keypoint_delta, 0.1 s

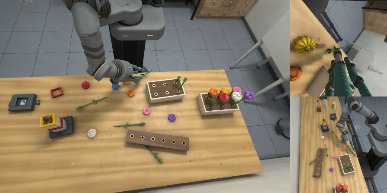R 28 671 442, 54 72 44, -26 -35 90, 32. Base. Camera 730, 8 91 41, 100 -9 0

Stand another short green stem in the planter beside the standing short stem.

R504520503499501500500501500 B500500500
